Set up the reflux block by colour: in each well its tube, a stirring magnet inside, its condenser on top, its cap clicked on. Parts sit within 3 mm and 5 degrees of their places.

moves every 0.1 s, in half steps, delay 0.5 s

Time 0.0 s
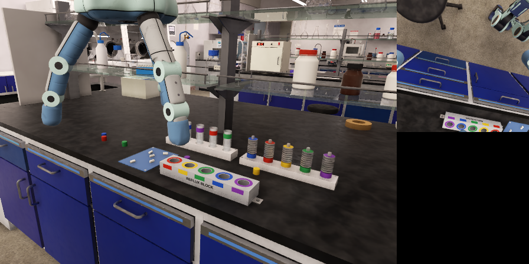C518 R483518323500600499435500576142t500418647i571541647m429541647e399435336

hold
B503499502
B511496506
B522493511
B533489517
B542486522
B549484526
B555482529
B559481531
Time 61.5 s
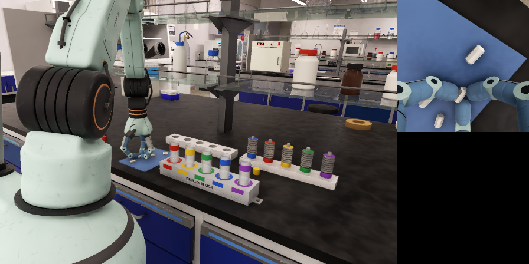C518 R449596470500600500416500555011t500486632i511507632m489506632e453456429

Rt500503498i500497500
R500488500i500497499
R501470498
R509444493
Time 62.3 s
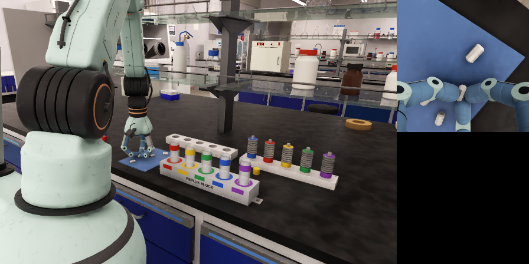C518 R449594470500600500416500555007t500487632i509506632m491505632e453455428

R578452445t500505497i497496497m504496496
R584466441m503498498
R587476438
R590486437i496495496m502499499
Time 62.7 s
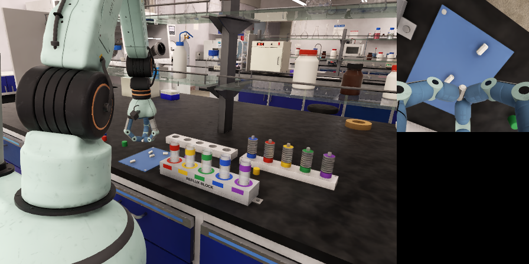C518 R455577465500600501416499554007t500487632i509506632m491505632e455446415

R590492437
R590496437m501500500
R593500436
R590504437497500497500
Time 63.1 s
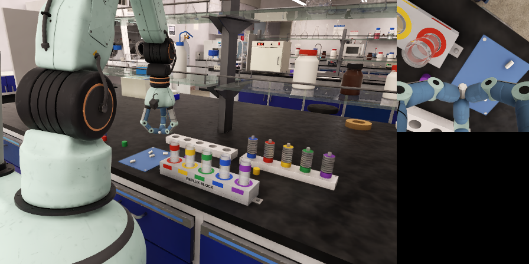C518 R473567452499600501416499554005t500488631i510506632m492502630e458438399

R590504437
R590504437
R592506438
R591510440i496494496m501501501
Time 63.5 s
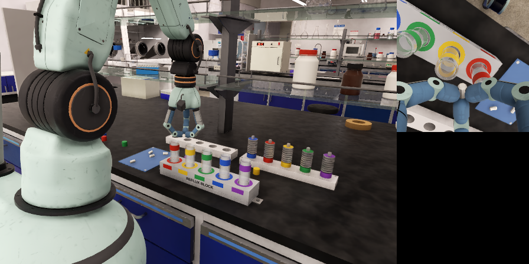C518 R492565438499600501416499554005t500488632i510505631m492502630e461436391

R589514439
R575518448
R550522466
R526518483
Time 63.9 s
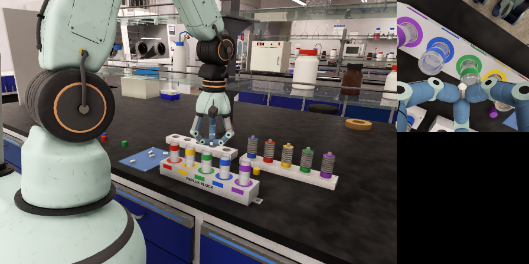C518 R512566424499600500416499554005t500488632i510505631m492503630e466437389

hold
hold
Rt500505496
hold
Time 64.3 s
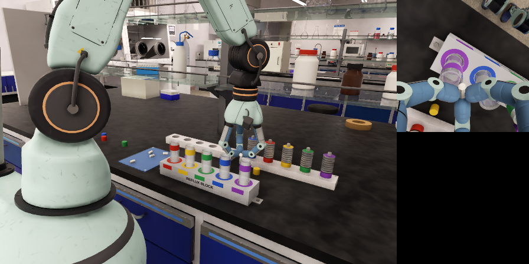C518 R529569412499600500416499554005t500488632i510505631m493504631e475440389

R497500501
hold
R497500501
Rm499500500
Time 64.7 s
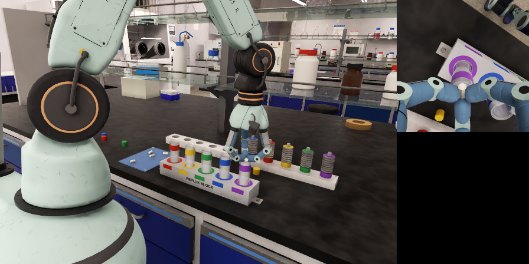C518 R531571410500600500416500554005t500488632i510505631m493504631e479441390

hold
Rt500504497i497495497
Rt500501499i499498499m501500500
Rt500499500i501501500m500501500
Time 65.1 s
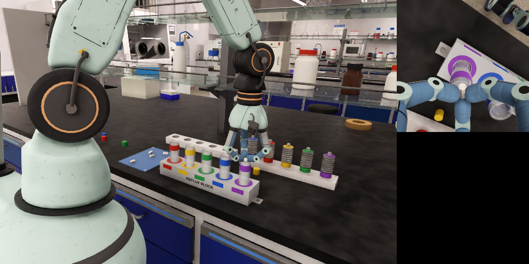C518 R530571410500600499416500554005t500488631i510505631m493504631e478441390

Rt500497500i503502500m498502500
Rt500495500i505503500m495503500
Rt500492501i507504501m491505501
Rt500494501m492505501
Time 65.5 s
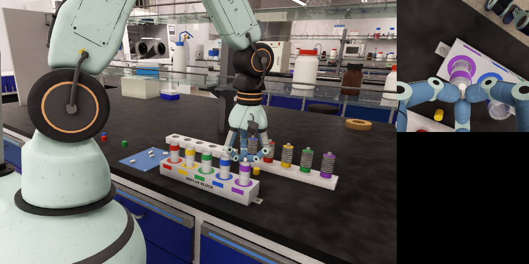C518 R530571410500600499416500554006t500488631i510505631m492504631e478441390

hold
Rm497502501
hold
hold
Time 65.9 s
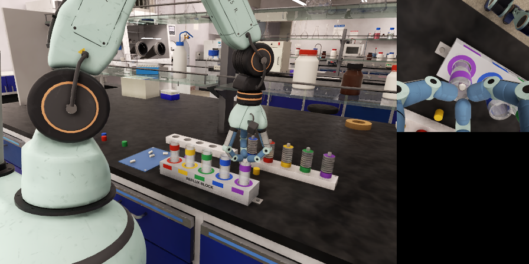C518 R530571410500600499416500554013t500484632i513507632m490506631e478441390

hold
R494488504m499500500
R484476513
R458476535
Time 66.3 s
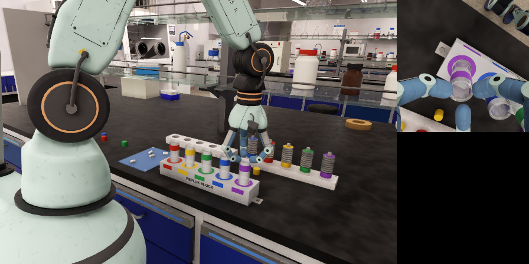C518 R530571410500600499416500554025t500479632i518510633m483510632e478441390

R433482555500502500500
R420492565500504500500
R417498568502506501500
R416500570502506501500
R415504572501506503500
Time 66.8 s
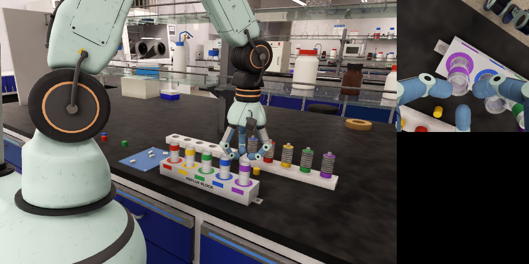C518 R529568412500600499416500554026t500479633i518510633m482510632e476440389

R413506571501508503500
R416508570502508501500
R417510568502508501500
R417512568501508503500
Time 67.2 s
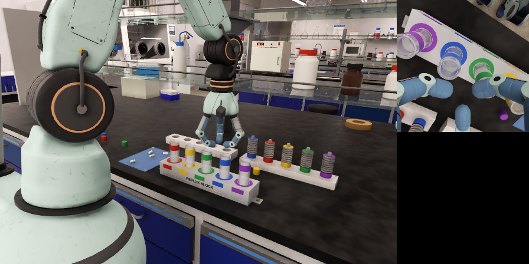C518 R513566425501600499417501556026t500479633i518510633m482510632e467437390

R416518570501508503500
R416524570501508503500
R421534568501506503500
R425546565501506503500
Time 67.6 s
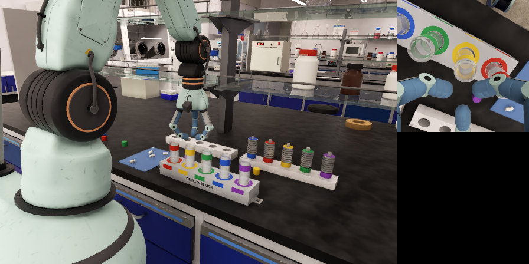C518 R494567441501600499421501561026t500479633i518510633m482510632e463437394

R434562558502506501500
R445572547502506501500
R467566530501506503500
R489548511501504503500
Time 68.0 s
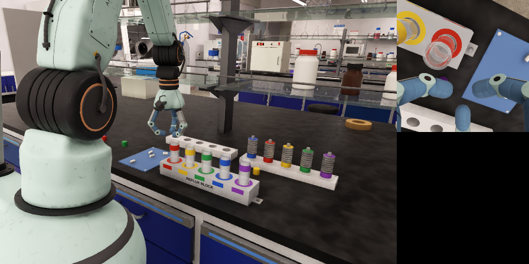C518 R476570456501600499424501566026t500479633i518510633m482510632e460440403

R497526501502502501500
R500508500
hold
hold
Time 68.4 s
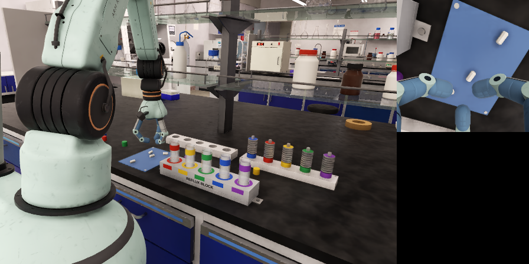C518 R461583469501600499427501569026t500479633i518510633m482510632e458449419

R502510501500498500500
R502520501
R502526501500498500500
R502526501
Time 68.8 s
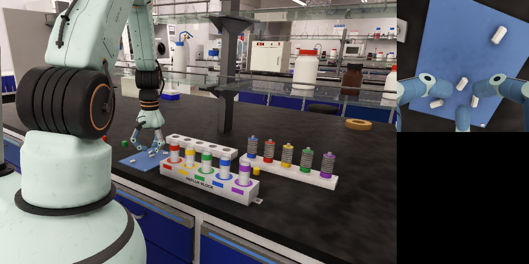C518 R459589470500600500429500570026t500479633i518510633m482510632e458452424

R500520500
R501512498
R500506500
hold
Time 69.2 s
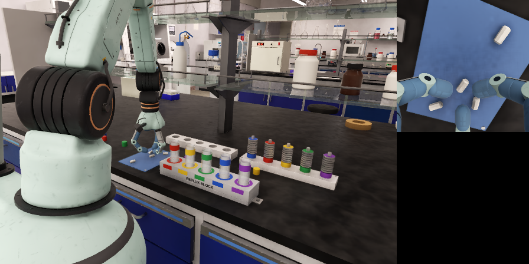C518 R460592470500600500428500570026t500479633i518510633m482510632e458454426

Rt500505500i496498500m504498500
hold
Ri496498500
Rt500504500i496498500m504498500
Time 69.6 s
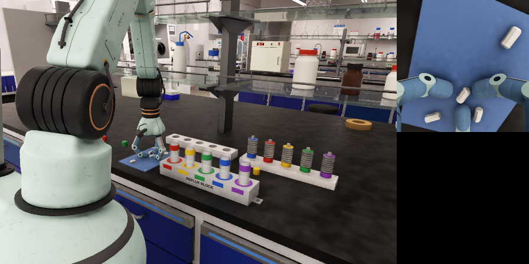C518 R460596470500600500428500569026t500479633i518510633m482510632e459456429

Ri496498500m504498500
Rt500503500i496498500m504498500
Rt500504500i496498500m504498500
Rt500500499i499499499m501499499
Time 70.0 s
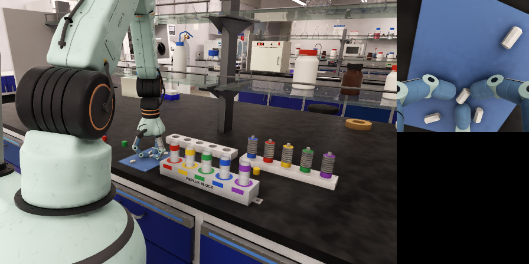C518 R460596471500600500428500569019t500483632i515508632m485509632e459457429

Rt500502498i497498497m503498497
Rt500504497i494496495m506496495
R500500500t500503498i497498497m503498497
Ri497497498m502498499
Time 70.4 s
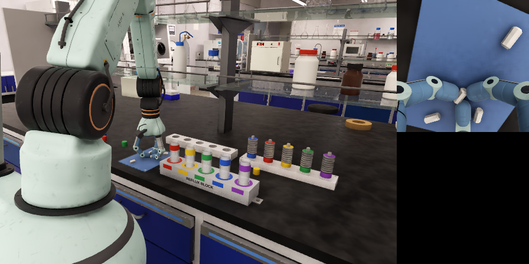C518 R460596471500600500428500569011t500486632i511507632m488507632e459457429

Rt500503499i498497499m500498500
Rt500503499
Ri499498500m501497499
R500498500
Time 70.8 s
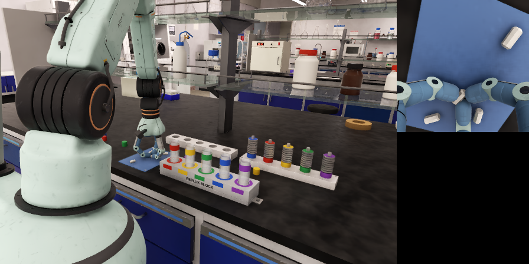C518 R460596471500600500428500569008t500487632i509506631m491506630e459457429

R500484500
R501466498
R507438492t500504498i499498500m503496498
R517418485
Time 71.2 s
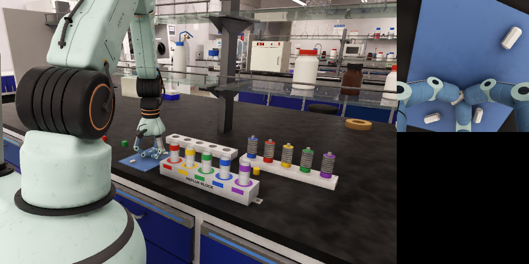C518 R460596470500600500428500569007t500487632i508505631m491506631e459457429

R530414473
R543422461i498498499m504495497
R556438451t500505497i498498498m504495496
R565452444m505494496
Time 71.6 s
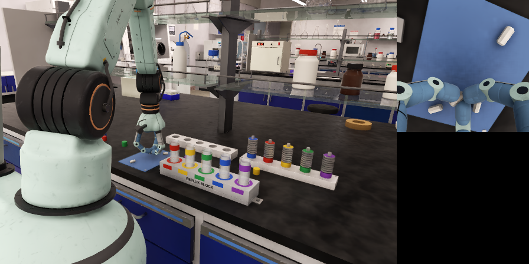C518 R460591470500600500428500569006t500487632i508504631m490506632e458454426

R572468438i498498498
R575478435
R575488435m505494495
R578496434
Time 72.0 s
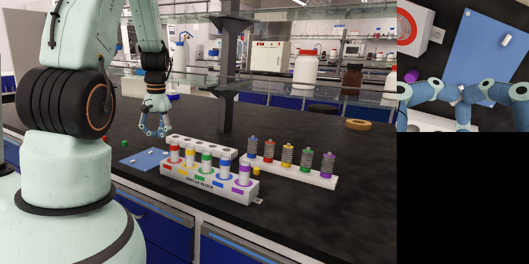C518 R468573463500600501428500569006t500488632i508504631m490506632e459443410

R578500434
R578502434
R578504434
R579506432i499499500
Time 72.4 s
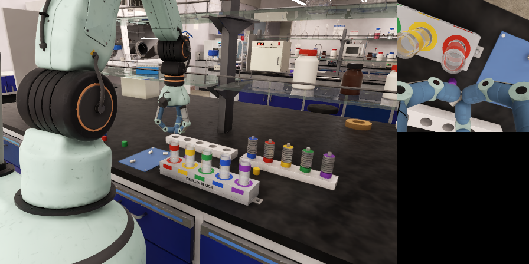C518 R484566449500600501428499569005t500488632i507503631m491506632e461438397

R577510436
R573516441
R552520456
R532520474
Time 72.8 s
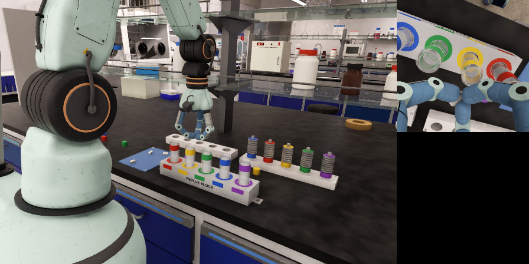C518 R501566434499600501428499569005t500488632i507503631m490505632e463437391

R515514489m505493494
hold
R500500500499500497500
hold
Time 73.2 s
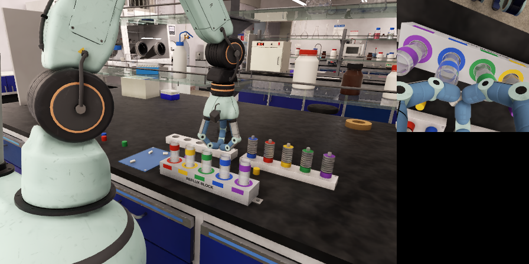C518 R516568421499600500428499569005t500488632i508503631m490505632e469438390

hold
R497500501
R495500502t500506496i500500501
hold
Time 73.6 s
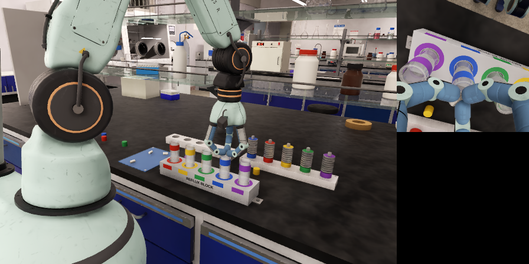C518 R519570418500600500428500569005t500488632i507503631m490505632e472439391

hold
hold
Rt500503498m503496497
Rt500499500m501500500
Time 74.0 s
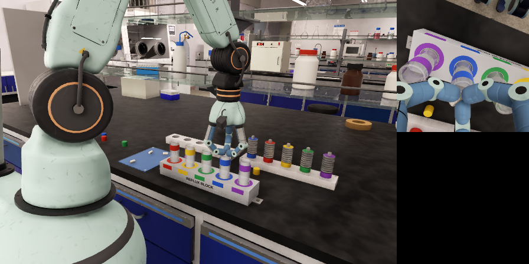C518 R519570418501600500428501569005t500488632i507503631m490505632e472439391

Rt500498500i502501500m498501500
Rt500496500i504502500m496502500
Rt500491500i510506500m491505500
Rt500493500m493504500
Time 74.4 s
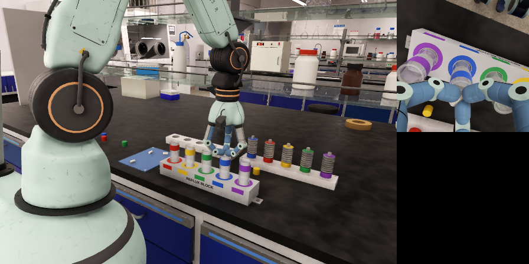C518 R518570419501600500428501569006t500488632i508504632m490505632e472439391

hold
hold
Ri501502500
hold
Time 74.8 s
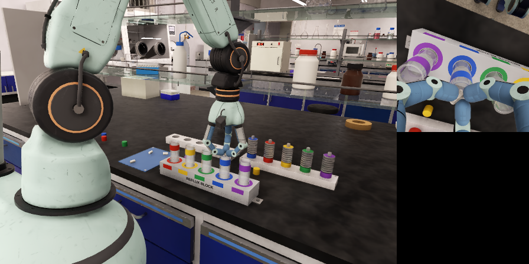C518 R518570419501600500428501569009t500486632i509504632m489506632e472439391

hold
hold
R494490504t500500501i500500501
R486478509
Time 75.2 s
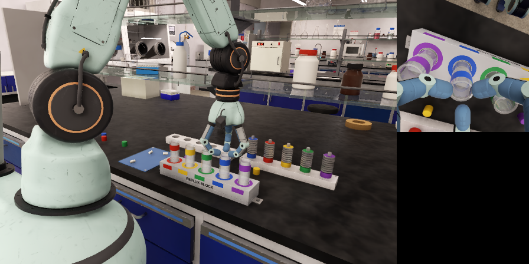C518 R518570419501600500428501569025t500479632i518509632m482510632e472439391

R460476520
R433482533
R416490542
R412496547
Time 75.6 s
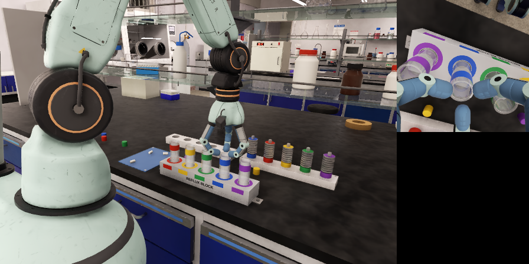C518 R518570419501600500428501569026t500479632i518511632m482510632e472439391

R410502546501500503500
R410504546
R410506546
R410508548
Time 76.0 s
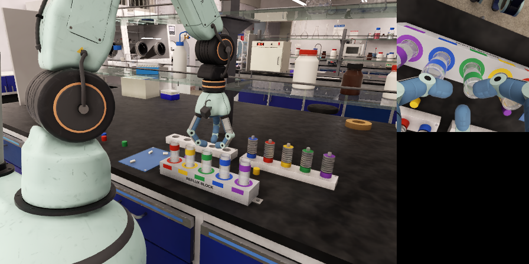C518 R508565425501600500428501569026t500479633i518511633m482510632e465436388

R410512548
R410514546
R412520547
R415526546501498503500
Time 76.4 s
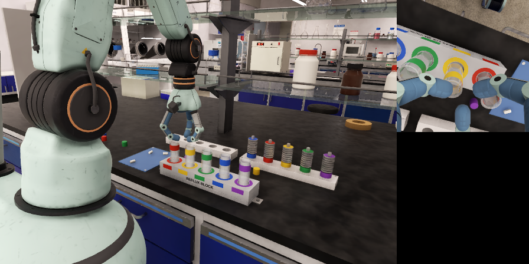C518 R488566435501600500428501569026t500479633i518511633m482510632e459435388

R415538546
R423548540
R436562535
R450572527
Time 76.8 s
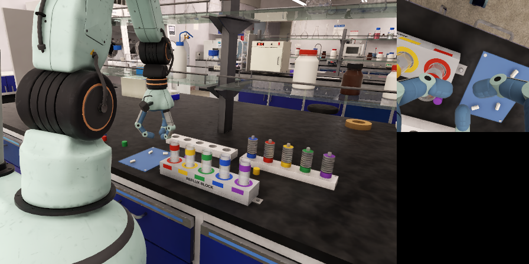C518 R468568445501600500428501569026t500479633i518511633m482510632e457436393

R472560517
R490542504
R498522499
hold
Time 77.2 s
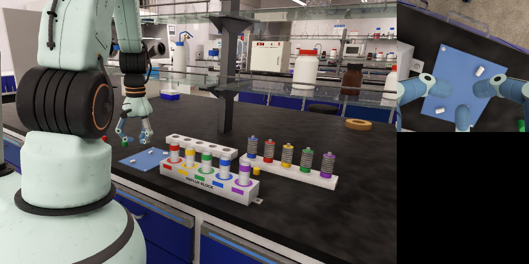C518 R451577455501600500427501568026t500479633i518511633m482510632e454440405

hold
R500500500
R500502500
R502510501
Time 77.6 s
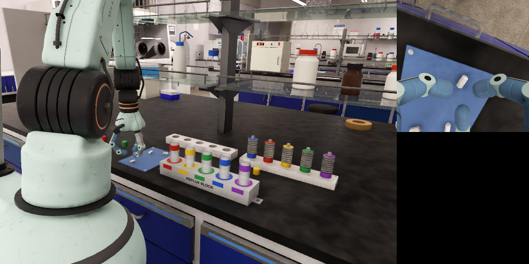C518 R445589458500600500427501569026t500479633i518511633m482510632e452448419

R502520501
R502526501
R502528501
R500520500
R500510500
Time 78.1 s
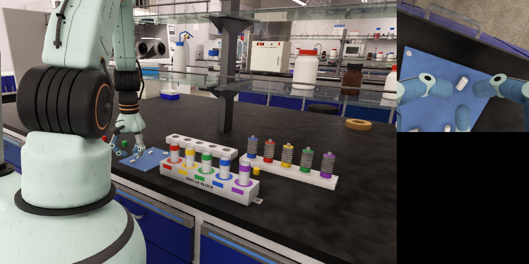C518 R445590458500600500427500568026t500479633i518511633m482510632e452448420

R500504500
hold
Rt500505500i496497500m504498500
hold
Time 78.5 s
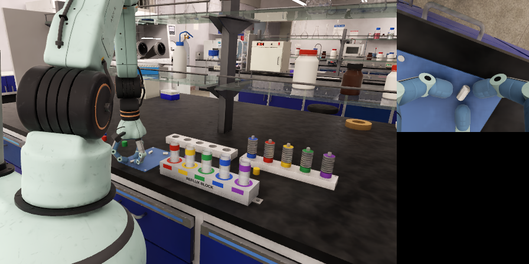C518 R446595458500600500427500569026t500479633i518511633m482510632e452452424

Rt500505500i496497500m504498500
Rt500504500i496498500m504498500
Rt500504500i496498500m504498500
Rt500504500i496498500m504498500
Rt500502500i496498500m504497500
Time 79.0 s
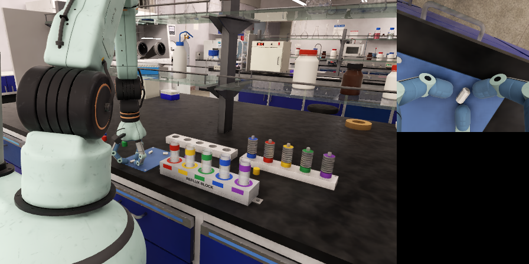C518 R446596458500600500427500569025t500480633i517510633m482510632e452452425

R500502500t500500499i498499498m502499498
Rt500502497i495497496m504497496
Rt500505496i493496494m507496494
Rt500505497i494496496m505497496
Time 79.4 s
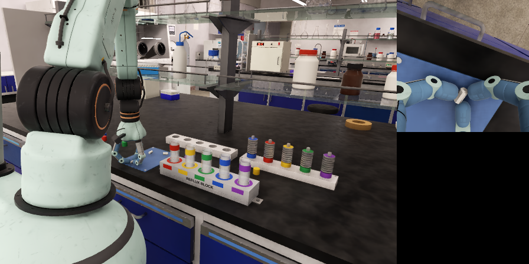C518 R446596458500600500427500569013t500486633i512507633m487507633e452452425

Rt500504498i498497498m502498499
Rm500498500
Ri501498500m500497499
Rt500503499i500499501m502496499
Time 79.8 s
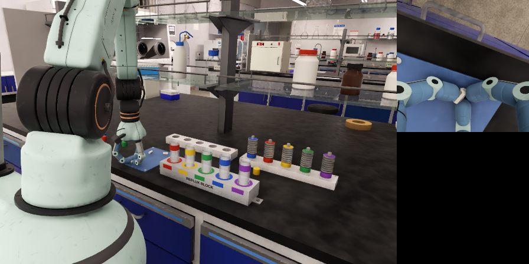C518 R446596458500600500427500568009t500486632i510506632m490506631e452452425

R500498500
R500484500
R503466499t500504498i498500500m503495497
R514440493
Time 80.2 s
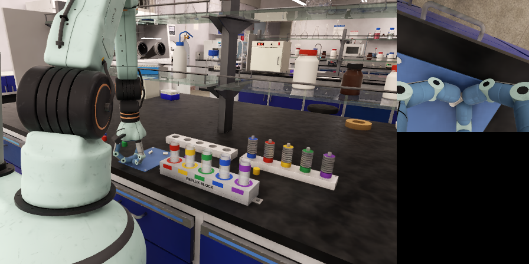C518 R446596458500600500427500569005t500488631i508504630m491507631e452453425

R527420485
R544420477t500505497i498499499m504494496
R561432471m504493496
R575446463t500506497i497498498m505493495
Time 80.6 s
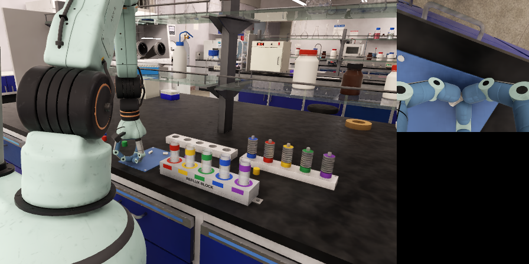C518 R446594458500600500427500569005t500488632i508504631m491506632e452452424

R582456457m505492495
R584468456
R588476458
R591482457i498499499
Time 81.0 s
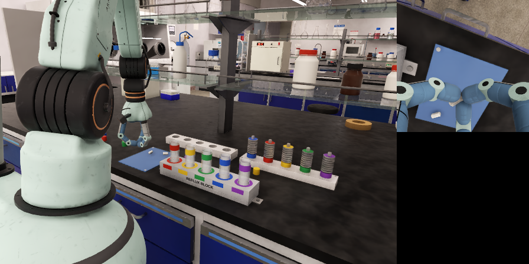C518 R453577454500600501427500569005t500488632i507504631m491506632e454442409

R591486455
R593490456
R593494457
R588504458
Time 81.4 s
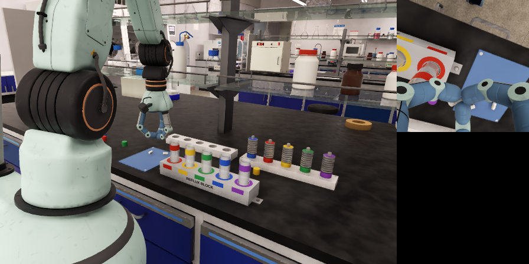C518 R471568445499600501427499569004t500489632i507503631m490505632e457436394

R583516460t500505496i499500499
R558524474
R531528487
R510518496
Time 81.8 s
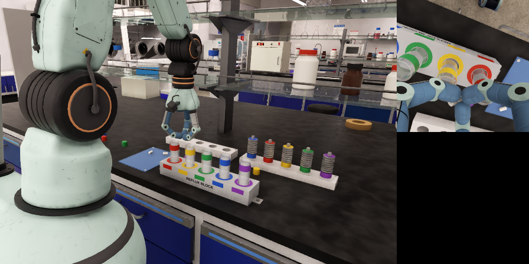C518 R491565434499600501427499569004t500489632i507503631m490505632e459435389

hold
R500502500i499499500m506493494
hold
hold
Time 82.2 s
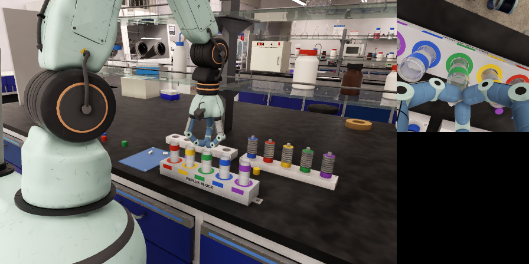C518 R506569427499600500427499569004t500489632i507504631m490505632e466437390

hold
R498500499
R496500500
Ri500500501
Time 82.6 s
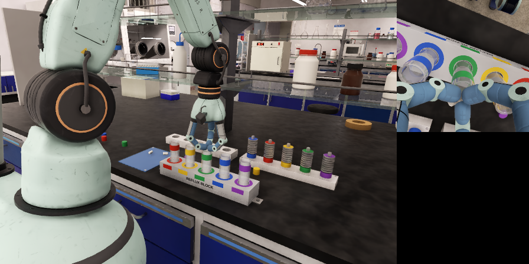C518 R507570427500600500427500569004t500489632i507504631m490505632e467438392

hold
hold
Rt500503498m503496497
Rt500500501i500500499m501500500
